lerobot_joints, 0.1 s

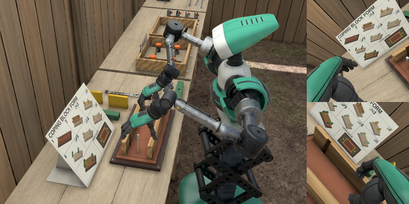R joints 118 29 -106 121 66 -77 96, 441 3 153, 0 1 -100, 100 3 0, 40, tips 15 19 124, 24 75 126, 7 74 125, -10 40 66, -22 39 59. L joints 122 82 -93 103 94 -74 8, 497 374 282, 0 0 -100, -97 25 0, 96, tips 15 12 123, 21 -106 124, 4 -106 125, -13 -107 122, -28 -104 102. Torso joints 249. Base. Camera 526 1413 1148, -6 -82 -56, -100 6 3
{"right_j1.pos": 118.2, "right_j2.pos": 28.8, "right_j3.pos": -105.6, "right_j4.pos": 121.4, "right_j5.pos": 65.6, "right_j6.pos": -76.9, "right_j7.pos": 95.9, "right_grip.pos": 42, "right_thumb_x.pos": 15.3, "right_thumb_y.pos": 19.5, "right_thumb_z.pos": 124.2, "right_index_x.pos": 23.7, "right_index_y.pos": 74.7, "right_index_z.pos": 125.6, "right_middle_x.pos": 6.8, "right_middle_y.pos": 74.0, "right_middle_z.pos": 125.0, "right_ring_x.pos": -9.8, "right_ring_y.pos": 39.9, "right_ring_z.pos": 65.7, "right_little_x.pos": -21.6, "right_little_y.pos": 39.4, "right_little_z.pos": 59.3, "left_j1.pos": 122.5, "left_j2.pos": 82.2, "left_j3.pos": -93.0, "left_j4.pos": 103.5, "left_j5.pos": 94.0, "left_j6.pos": -74.2, "left_j7.pos": 8.1, "left_grip.pos": 100, "left_thumb_x.pos": 15.1, "left_thumb_y.pos": 12.0, "left_thumb_z.pos": 123.1, "left_index_x.pos": 21.1, "left_index_y.pos": -105.7, "left_index_z.pos": 124.2, "left_middle_x.pos": 4.0, "left_middle_y.pos": -106.2, "left_middle_z.pos": 125.3, "left_ring_x.pos": -12.5, "left_ring_y.pos": -106.9, "left_ring_z.pos": 121.5, "left_little_x.pos": -28.1, "left_little_y.pos": -104.4, "left_little_z.pos": 102.2, "t1.pos": 249.1, "forward.pos": 0.0, "left.pos": 0.0, "turn_left.pos": 0.0}

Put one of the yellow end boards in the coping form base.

{"right_j1.pos": 117.6, "right_j2.pos": 42.7, "right_j3.pos": -107.5, "right_j4.pos": 119.4, "right_j5.pos": 67.7, "right_j6.pos": -61.3, "right_j7.pos": 67.0, "right_grip.pos": 41, "right_thumb_x.pos": 15.4, "right_thumb_y.pos": 19.7, "right_thumb_z.pos": 124.3, "right_index_x.pos": 24.2, "right_index_y.pos": 74.5, "right_index_z.pos": 125.6, "right_middle_x.pos": 6.7, "right_middle_y.pos": 73.8, "right_middle_z.pos": 125.0, "right_ring_x.pos": -9.9, "right_ring_y.pos": 40.3, "right_ring_z.pos": 65.8, "right_little_x.pos": -21.5, "right_little_y.pos": 39.5, "right_little_z.pos": 59.1, "left_j1.pos": 122.4, "left_j2.pos": 82.3, "left_j3.pos": -93.0, "left_j4.pos": 103.4, "left_j5.pos": 94.0, "left_j6.pos": -74.2, "left_j7.pos": 7.9, "left_grip.pos": 100, "left_thumb_x.pos": 15.1, "left_thumb_y.pos": 12.0, "left_thumb_z.pos": 123.1, "left_index_x.pos": 21.1, "left_index_y.pos": -105.7, "left_index_z.pos": 124.2, "left_middle_x.pos": 4.0, "left_middle_y.pos": -106.2, "left_middle_z.pos": 125.3, "left_ring_x.pos": -12.5, "left_ring_y.pos": -106.9, "left_ring_z.pos": 121.5, "left_little_x.pos": -28.1, "left_little_y.pos": -104.4, "left_little_z.pos": 102.2, "t1.pos": 248.9, "forward.pos": 0.0, "left.pos": 0.0, "turn_left.pos": 0.0}
